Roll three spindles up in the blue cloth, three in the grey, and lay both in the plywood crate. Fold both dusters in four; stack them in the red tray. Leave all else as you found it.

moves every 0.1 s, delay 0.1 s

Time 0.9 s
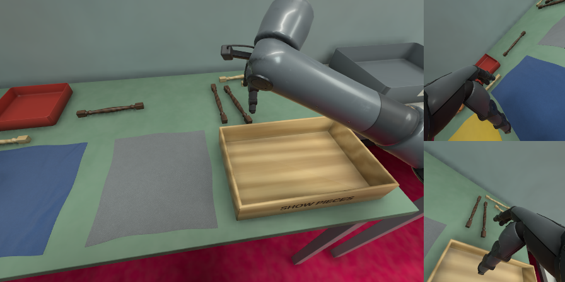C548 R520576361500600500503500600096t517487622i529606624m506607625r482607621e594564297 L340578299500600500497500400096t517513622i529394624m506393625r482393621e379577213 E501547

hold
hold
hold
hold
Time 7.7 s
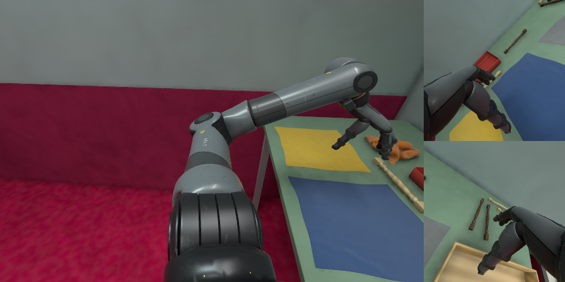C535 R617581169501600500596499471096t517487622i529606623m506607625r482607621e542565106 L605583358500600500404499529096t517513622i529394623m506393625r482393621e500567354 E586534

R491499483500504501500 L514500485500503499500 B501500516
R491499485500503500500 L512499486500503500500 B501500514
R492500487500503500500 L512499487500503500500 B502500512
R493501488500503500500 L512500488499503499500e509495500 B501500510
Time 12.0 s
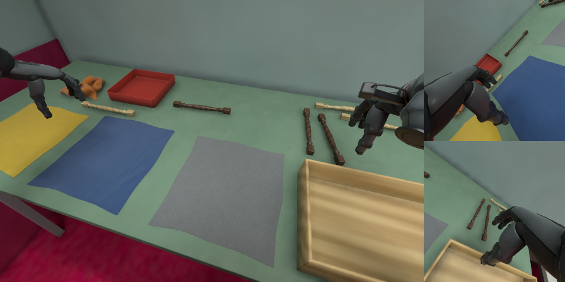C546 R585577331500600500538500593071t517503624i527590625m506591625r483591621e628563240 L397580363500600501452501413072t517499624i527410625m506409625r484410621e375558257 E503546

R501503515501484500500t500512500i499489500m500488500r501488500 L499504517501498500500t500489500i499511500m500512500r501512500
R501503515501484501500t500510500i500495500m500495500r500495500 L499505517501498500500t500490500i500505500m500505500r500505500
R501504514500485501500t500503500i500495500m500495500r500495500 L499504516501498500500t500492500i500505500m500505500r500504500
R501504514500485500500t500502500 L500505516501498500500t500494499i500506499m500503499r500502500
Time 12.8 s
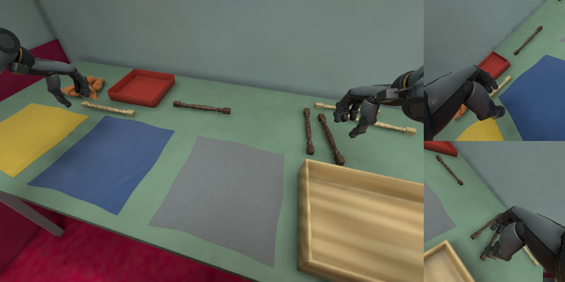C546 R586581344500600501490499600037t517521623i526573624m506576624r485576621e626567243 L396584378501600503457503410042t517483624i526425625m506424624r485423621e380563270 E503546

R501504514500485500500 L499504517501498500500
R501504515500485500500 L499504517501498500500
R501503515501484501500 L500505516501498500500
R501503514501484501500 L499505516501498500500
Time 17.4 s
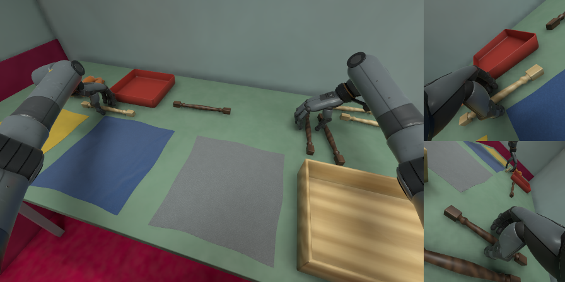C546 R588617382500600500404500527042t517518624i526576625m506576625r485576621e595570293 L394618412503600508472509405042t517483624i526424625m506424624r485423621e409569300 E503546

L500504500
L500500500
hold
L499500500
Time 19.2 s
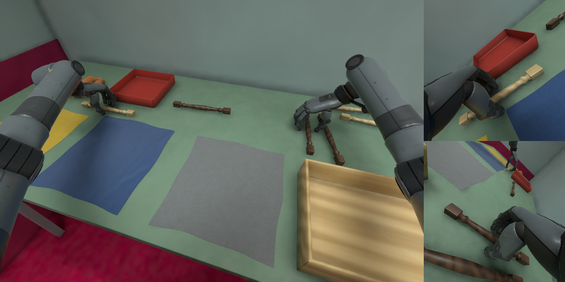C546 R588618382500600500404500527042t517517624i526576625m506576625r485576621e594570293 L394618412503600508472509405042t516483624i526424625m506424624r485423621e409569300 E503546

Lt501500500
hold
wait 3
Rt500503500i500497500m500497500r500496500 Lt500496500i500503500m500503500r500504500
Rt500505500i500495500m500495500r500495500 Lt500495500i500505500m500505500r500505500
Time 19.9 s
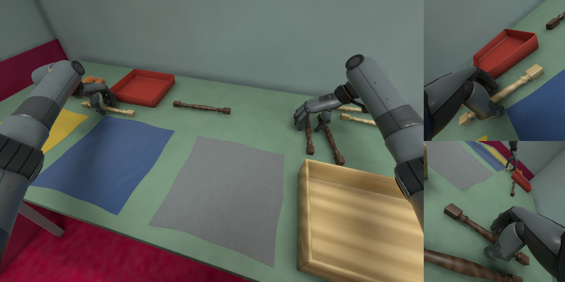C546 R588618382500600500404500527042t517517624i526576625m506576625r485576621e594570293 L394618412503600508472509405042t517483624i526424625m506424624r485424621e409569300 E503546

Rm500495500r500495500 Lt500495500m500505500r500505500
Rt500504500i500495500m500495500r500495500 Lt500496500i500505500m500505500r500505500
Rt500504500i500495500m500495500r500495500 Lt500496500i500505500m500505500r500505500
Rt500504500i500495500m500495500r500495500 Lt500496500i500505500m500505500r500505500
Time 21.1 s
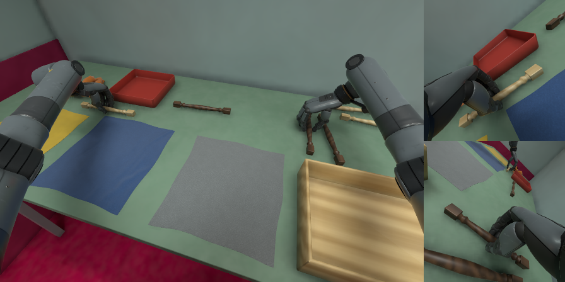C546 R588618382500600500404500527017t517526624i525560625m506560625r486558621e594570294 L394618412503600508471509405016t517471624i525438625m506438624r486441622e409569300 E503546

Rt501516496i499493498m500497499r500498499
Li499508497m500504499
Rt500514496i499492497
hold
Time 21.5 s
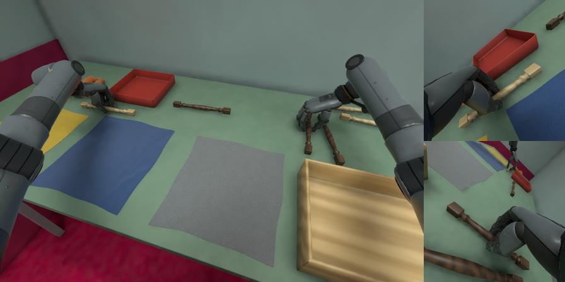C546 R588618382500600500404500527016t517529624i525561625m506561625r486559621e594570293 L394618412503600508471509405015t517470624i525438624m506439624r486441622e409569300 E503546

hold
R500497499 L500497500
R499493499 L500494500
R499487499 L500488499
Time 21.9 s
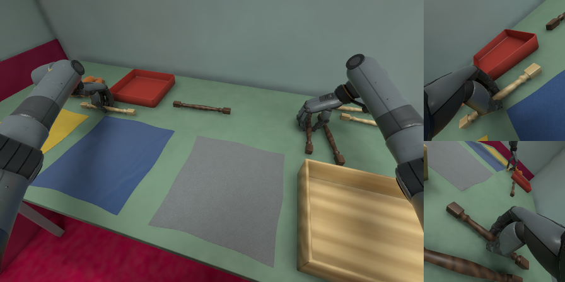C546 R588617382500600500404500527016t517529624i525561624m506561625r486559621e594570293 L394617412503600508471509405015t517470624i525439624m506439624r486441622e409568300 E503546

R498482499 L500482498
R496479497500502500500 L501480496
R492479495500504500500 L503481495
R486484492500508500500 L506485492
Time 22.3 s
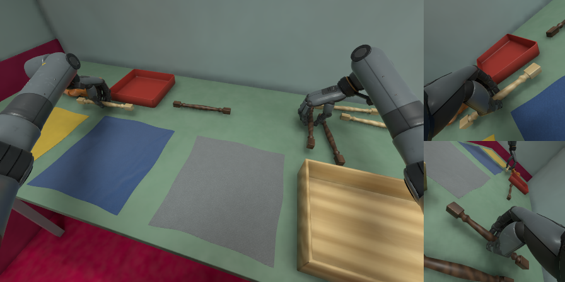C546 R587610381500600500404500529016t517529624i525561624m506561625r486559621e597570292 L394610411503600508472509405014t517470624i525439624m506439624r486441622e406568298 E503546

R481489490500511500500 L507489488500501500500
R476493486500514500500 L508494485
R473495485500516501500 L509496484
R472496484500516501500 L510497483499501500500
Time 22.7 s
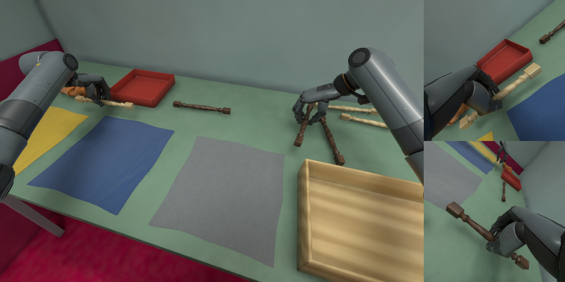C546 R577605376501600500411501546016t517529624i525561624m506561625r486559621e604575283 L397606405502600509471509405014t517470624i525439624m506439624r486441622e399571292 E503546

R472496484500516501500 L511497483
R472496484500516501500 L511498483500501500500
R472496485500516500500 L510498483
R472496485499516500500 L510498484500501499500
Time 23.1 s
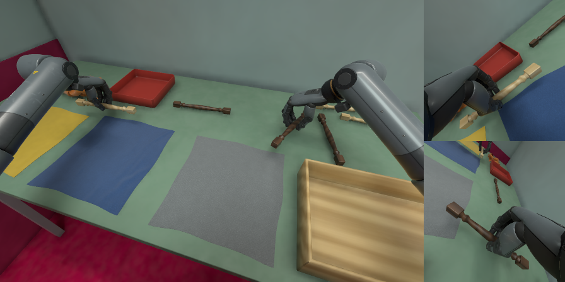C546 R565604370500600500425500566015t517529624i525561624m506561625r486559621e609581274 L402605398502600508470509405014t517470624i525439624m506439624r486441622e393574284 E503546

R472496485499516501500 L510497484
R472497485500516501500 L511497484500501500500
R472497484500516500500 L511498484t501486496m500502500r500503499
R472497484500516500500 L510498483499501500500
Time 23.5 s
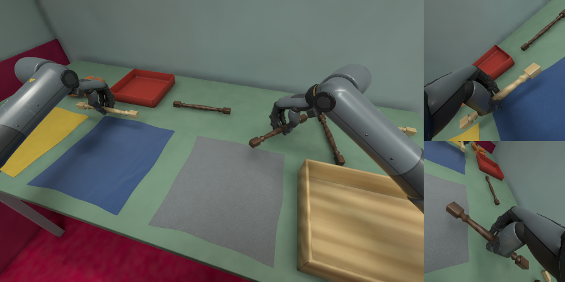C546 R553602363500600500444500583015t517529624i525561624m506561625r486559621e610584271 L407604391503600509469509405014t517470624i525439624m506439624r486441622e388576278 E503546

R473498484500516500500 L510499483e491498486
R474501484500516500500 L510501483e491498486
R474503483499516500500 L510503483500501500500
R474505482499516500500 L511504483
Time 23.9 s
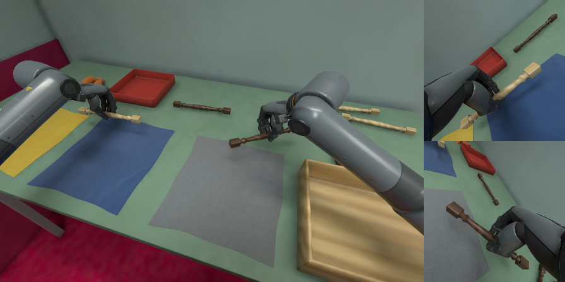C546 R541602356500600500466500594015t517529624i525561624m506561625r486559621e607587271 L411604384503600508468508406014t517470624i525439624m506439625r486442621e385575272 E503546

R475506482500516500500 L511504483
R475507482500516500500 L511505482
R475507482500516500500 L511505482500501500500
R476508482500516500500 L510505482i500507499
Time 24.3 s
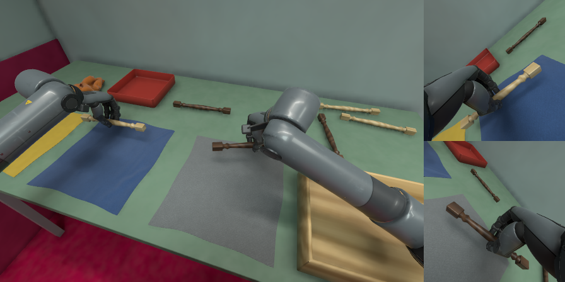C546 R530605348500600500490500600015t517529624i525561624m506561625r486559621e601592274 L416606376503600508467509406014t517470624i525439624m506439625r486442621e382576265 E503546

R476508482500515500500 L510506483
R477508483499514500500e479507511 L510506484499501500500
R480509485499513499500 L509507485
R484511489500510499500 L507509489
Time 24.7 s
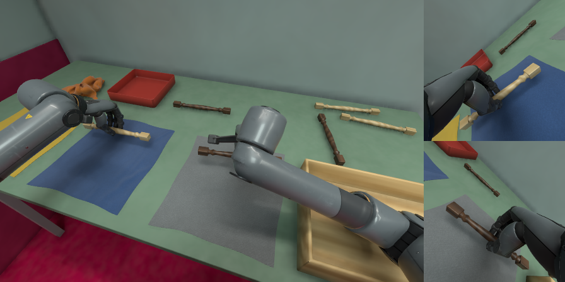C546 R520609341499600500513500599015t517529624i525561624m506561625r486559621e593597278 L421609369503600508466508406014t517469623i525438625m506439625r486442621e380577259 E503546

R488513492500507500500 L505511492
R494513495499504500500 L503511495
R498512497499502500500 L502510498
R499509499500501500500 L501508499
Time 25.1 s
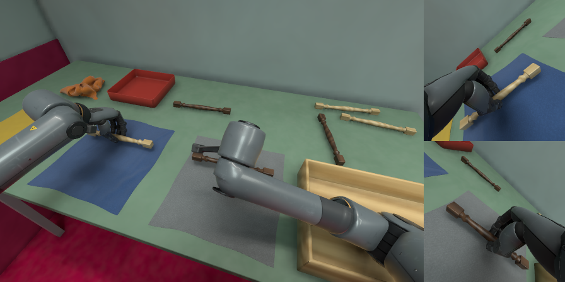C546 R516614338500600500523500597015t517529624i525561624m506561625r486559621e587600279 L423614366503600508466508406014t517469623i525438625m506439625r486442621e379578256 E503546

R499506500 L500506499
hold
hold
hold
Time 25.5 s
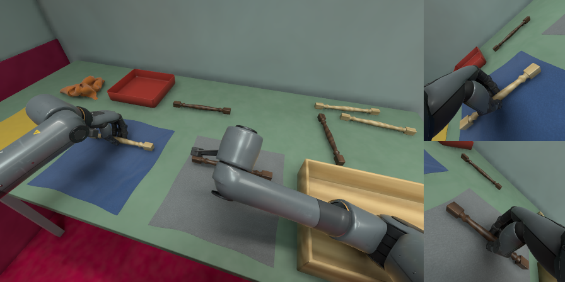C546 R515616337500600500523500597015t517529624i525561624m506561625r486559621e587601278 L423616365503600508466508406014t517469623i525438625m506439625r486442621e380579256 E503546

hold
Re503497502
Re510485508
Re517472515
Re519464517
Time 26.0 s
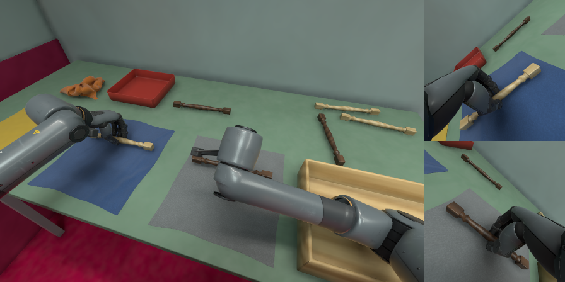C546 R515616337500600500523500597015t517529624i525561624m506561625r486559621e589598280 L423616365503600508466508406014t517469623i525438625m506439625r486442621e380579256 E503546

R500500499e517462516
Re514461515
Re512460514 L500500500
R501500500e507461513
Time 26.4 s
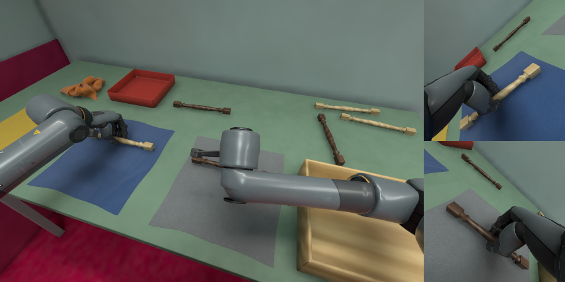C546 R515616337500600500523500597015t517529624i525561624m506561625r486559621e596582287 L423616365503600508466508406014t517469623i525438625m506439625r486442621e380579256 E503546

Re505475507 Lt500488496i500508497m500503498
R501499500
hold
hold
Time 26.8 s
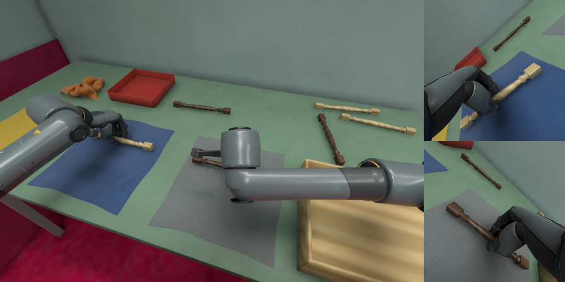C546 R515616337500600500523500597015t517529624i525561624m506561625r486559621e598571290 L423616365503600508466508406014t517470623i525439625m506439624r486442621e380579256 E503546

hold
L500501500
hold
L500502500
L500502500
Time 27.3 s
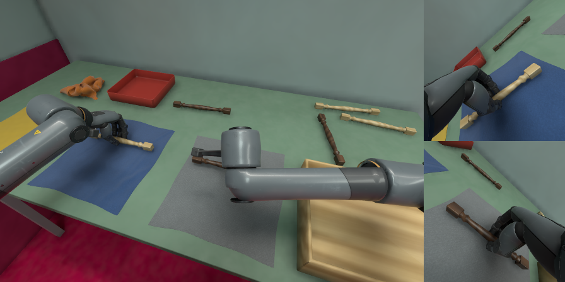C546 R515616337500600500523500597015t517529624i525561624m506561625r486559621e598571290 L423616365503600508466508406014t517470623i525439625m506439624r486442621e380580256 E503546

L500502500
L500502500
hold
L500502499
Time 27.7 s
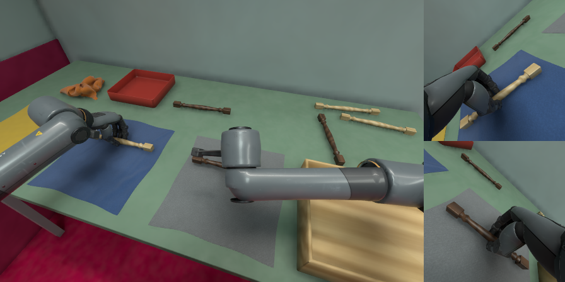C546 R515616337500600500523500597015t517529624i525561624m506561625r486559621e598571290 L423617365503600507466508406014t517470623i525439625m506439624r486442621e380580256 E503546

L500502499
L500502500
L500500500
hold
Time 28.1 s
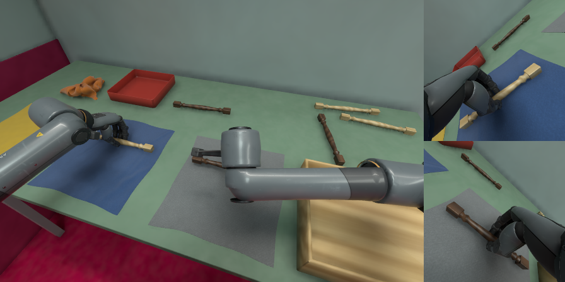C546 R515616337500600500523500597015t517529624i525561624m506561625r486559621e598571290 L422618365503600508466508406014t517469623i525439625m506439624r486442621e380580255 E503546

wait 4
R500500500
R500501500
R500502500
R500502500 Lt502488497m500502500r500504498
R500502500
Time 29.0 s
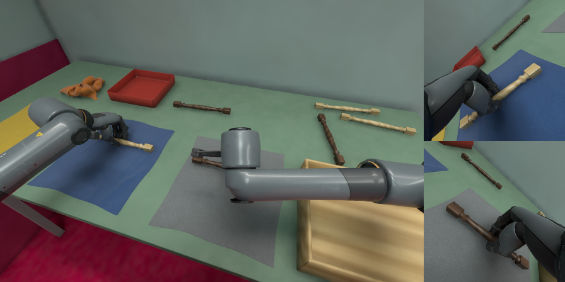C546 R515617337500600500523500597015t517529624i525561624m506561625r486559621e598571290 L422618365503600508466508406014t517469623i525439625m506439624r486442621e380580255 E503546

R500502500
R500502500 Lr500502499
R500502500
R500502500
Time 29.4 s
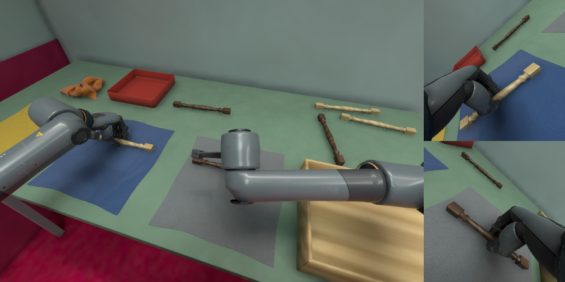C546 R515618337500600500523500597015t517529624i525561624m506561625r486559621e598572290 L422618365503600508466508406014t517470623i525439625m506440625r486442621e380580255 E503546

R500502500
R500502499
R500502499
R500500500 L500500500
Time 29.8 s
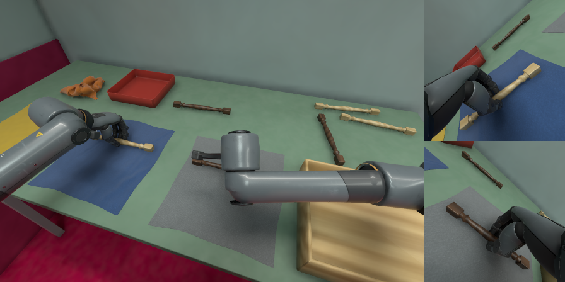C546 R515618337500600500523500597015t517529624i525561624m506561625r486559621e598572290 L422618365503600508466508406014t517470623i525439625m506439625r486442621e380580256 E503546

hold
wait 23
Lt500488497m500502499r500501500
hold
hold
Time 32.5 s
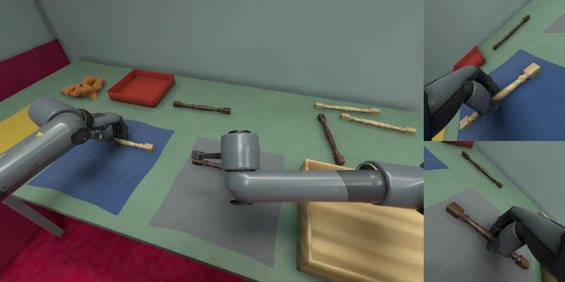C546 R515618337500600500523500597015t517529624i525561624m506561625r486559621e598572290 L422618365503600508466508406014t517469623i525439625m506439624r486442621e380580255 E503546

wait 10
Rm500496499r500498499 Lt501490497i500506498r500502499
Rt501510497i500496498m500499499r500501500 Lt500496499i500503499m500501499r500501500
R500499500t500500499i500504500m500506500r499508500 Lt500501500i500499500m500499500r500499500
Rt500492500i501511500m500510500r499514500 Lt500501500i500499500
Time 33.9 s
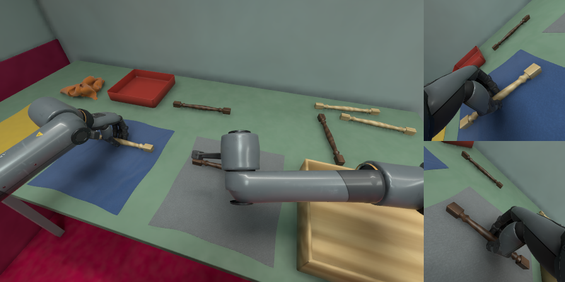C546 R515618337500600500523500597016t517529623i525562624m506561625r486560621e598572290 L422618365503600508466508406015t517470624i525439625m506439624r486441621e380580255 E503546

Rt500490500i501512500m500511500r499511500 Lt500502500i500498500m500498500r500498500
Rm500508500r499507500 Lt500502500i500498500m500497500r500497500
Ri500503500r500503500 Lt500504500i500495500m500495500r500495500
L500499500t500509500i501490500m500490500r499490500
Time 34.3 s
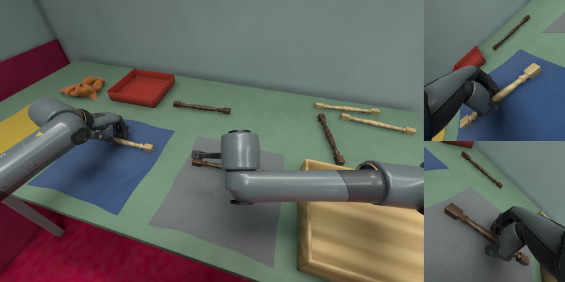C546 R515618337500600500523500597037t517520623i526574624m506573625r485573621e598572290 L422618365503600508466508406020t517472624i525436625m506436624r486438621e380580255 E503546

Lm500491500r499490500
Lt500505500r499491500
hold
hold
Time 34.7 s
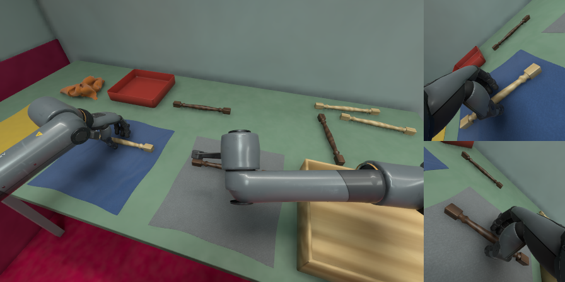C546 R515618337500600500523500597038t517519623i526574624m506574625r485574621e598572290 L422617365503600508466508406037t517480624i526427625m506427624r485427621e380580255 E503546

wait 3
L500499500
R500499499
hold
hold
R500497500 L500497500
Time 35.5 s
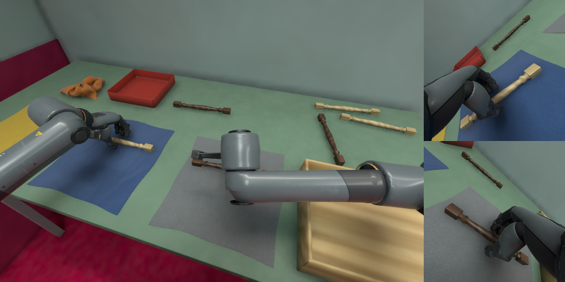C546 R515618337500600500523500597038t517519623i526574624m506574625r485574621e598572290 L422617365503600508466508406038t517481624i526426625m506426624r485426621e380580256 E503546

R500493500 L500493500
R501487500 L501487500
R502483501500499500500 L502483500
R504481502500498500500 L505481502
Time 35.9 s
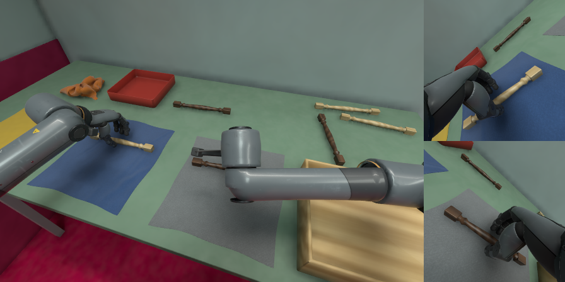C546 R516615337500600500523500597038t517519623i526574624m506574625r485574621e599571290 L423614366503600508466508406038t517481624i526426625m506426624r485426621e380579256 E503546

R507480504500496500500 L509481506
R514483508500492500500 L516484511499499500500
R520487511500488500500 L522489516
R525491513500486500500 L528493520499499501500
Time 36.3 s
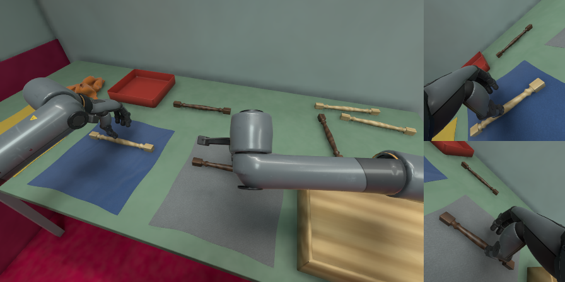C546 R519607339500600500516500599038t517519623i526574624m506574625r485574621e603566288 L427606368503600507466508406038t517481624i526426625m506426624r485426621e381577261 E503546

R527492514500485500500e526482476 L531495521
R528493514500484501500e523482475 L531496522499499500500
R528493514500484501500e521481475 L531496522499499500500
R528493515500484500500e518483476 L532496521
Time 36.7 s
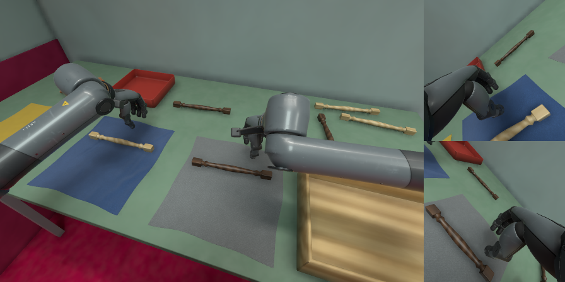C546 R530603345500600500493500600038t517519623i526574624m506574625r485574621e613559278 L439604377502600505467505406038t517481624i526426625m506426624r485426621e388579275 E503546

R528493515500484500500 L531496521500499500500
R528493515500484500500 L531496522499499500500
R528493515500484500500 L531497522499499500500
R528493515501484501500 L531495522500499501500
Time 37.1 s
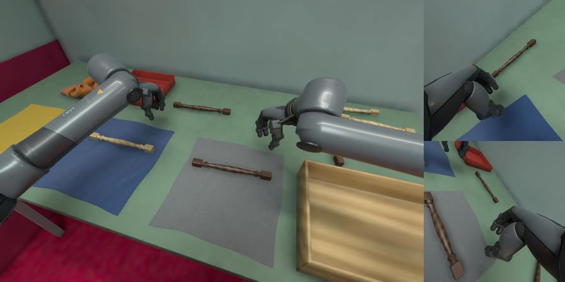C546 R542601352500600500469500595038t517519623i526574624m506574625r485574621e620553269 L453603387501600503468503405038t517481624i526426625m506426624r485426621e399580288 E503546

R528494514501484501500 L532496521500499501500
R528494514500484500500 L530497520500499500500
R528495514500484500500 L527498519499499500500
R528499512500484500500 L523499517
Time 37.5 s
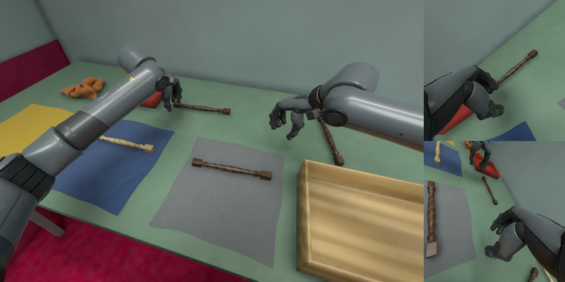C546 R555598358500600500447500585038t517519623i526574624m506574625r485574621e621549265 L467601396500600502470502405038t517481624i526426625m506426624r485426621e411578298 E503546

R528502510500484500500 L519501514500499500500
R529505508500484499500 L515503511
R529506508500484499500 L513504510
R529507508500484500500 L512505510
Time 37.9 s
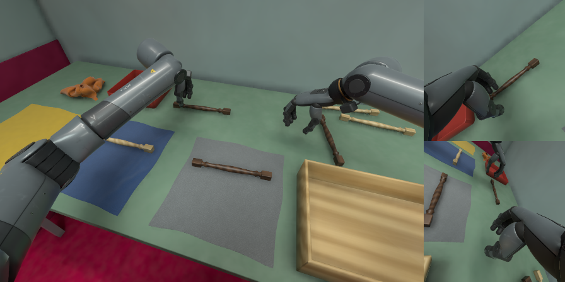C546 R567599363500600500428500569038t517519623i526574624m506574625r485574621e621549266 L475602403500600501471501404038t517481624i526426625m506426624r485426621e421575304 E503546

R529507508500484500500 L511505510501499500500
R529508507500484500500 L511505509
R529508508500483499500 L511505509
R529507508500483499500 L511505509
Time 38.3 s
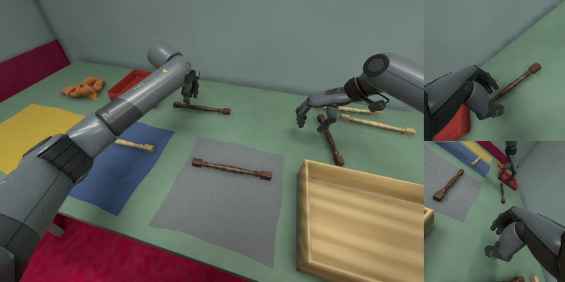C546 R580602366499600500413499550038t517519623i526574624m506574625r485574621e619553270 L480604407500600502472502404038t517481624i526426625m506426624r485426621e428574307 E503546

R528507508500484500500 L511505509
R529508508500484500500 L511505509
R528507508500484499500 L511505509500499500500
R526506507500486499500 L510504508
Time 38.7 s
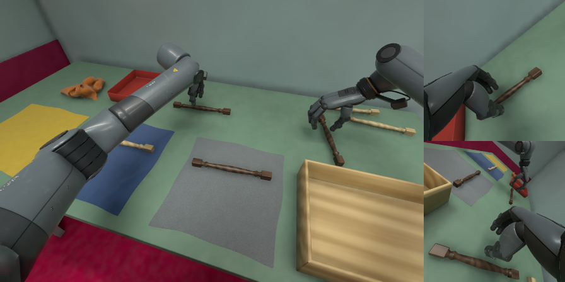C546 R593605370499600500404499526038t517519623i526574624m506574625r485574621e613557279 L485606411500600502472502404038t517481624i526426625m506426624r485426621e435573309 E503546

R522505506500488499500 L508504506
R516503504501491499500 L506503504
R509502503500495499500 L504501503
R505501501
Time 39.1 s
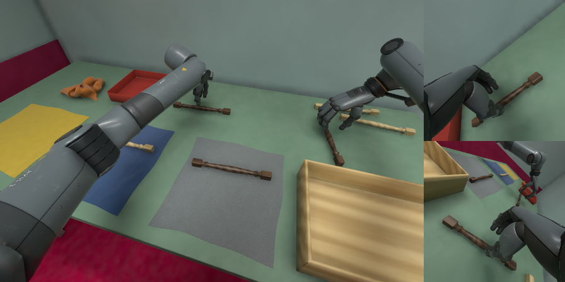C546 R602608372499600500400499508038t517519623i526574624m506574625r485574621e602557290 L489608414500600501473501404038t517481624i526426625m506426624r485426621e441571310 E503546

R501500500500500499500
L500500500
hold
hold
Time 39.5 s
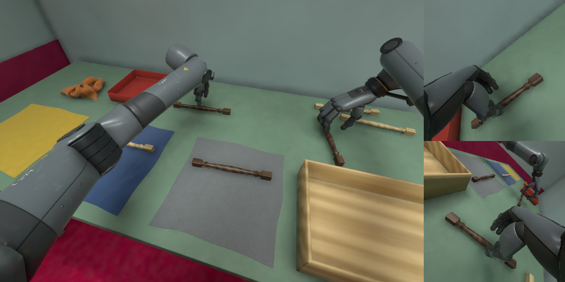C546 R603608372500600500400500506038t517519623i526574624m506574625r485574621e600556292 L489608415500600502473502404038t517481624i526426625m506426624r485426621e442570310 E503546

R500502500 L500502500
R500505500 L500505500
R500510500500501500500 L500511500500499499500
R499514501 L500515500
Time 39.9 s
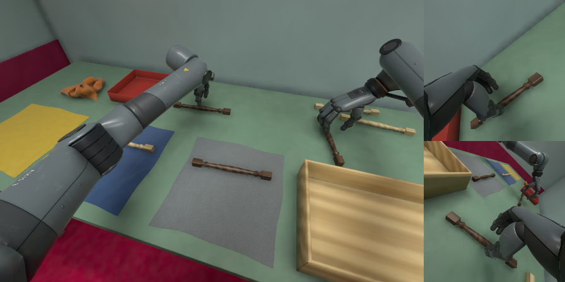C546 R604609372500600500400500506038t517519623i526574624m506574625r485574621e600557292 L489609415500600502473502404038t517481624i526426625m506426624r485426621e442571310 E503546

R499517501500502500500 L499517500500499500500
R499516500 L499516500500499500500
R499512500 L499512499500499500500
R499507500 L500507499
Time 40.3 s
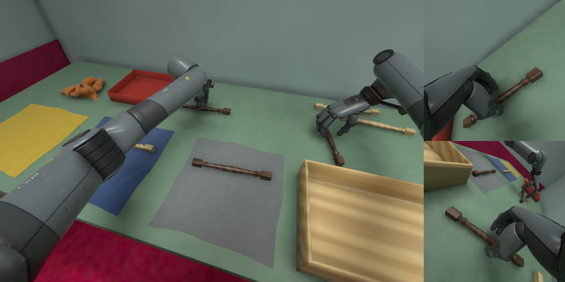C546 R603616373500600500400500509038t517519623i526574624m506574625r485574621e599560292 L489616415501600502474502403038t517481624i526426625m506426624r485426621e443573309 E503546

R500503500500501499500
hold
hold
hold
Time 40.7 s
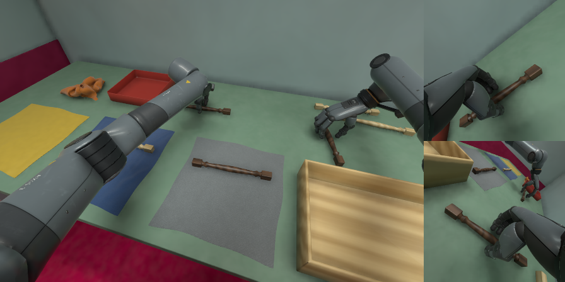C546 R603618373501600500400501510038t517519623i526574624m506574625r485574621e599560292 L489618415501600502475502403038t517481624i526426625m506426624r485426621e443574309 E503546

L499500500
L499501500
L500502500
L500502500
